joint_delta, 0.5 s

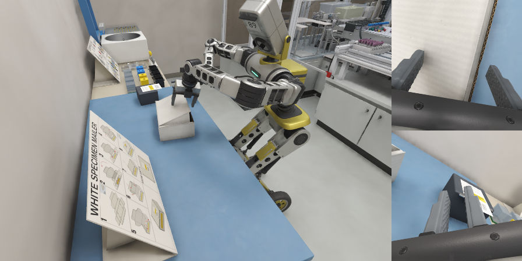R joints 101 61 -125 134 -23 -69 68, 506 -201 889, 99 11 -1, 9 -70 71, 21. L joints 109 31 -96 96 -78 72 -27, 490 51 895, 23 -28 -93, -97 0 -24, 88. Torso joints 233. Base. Camera 593 960 1399, -14 -80 -59, -98 19 -3

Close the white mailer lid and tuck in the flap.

R475582519453451640316502 L479506489526507496521512 T501 B500500500
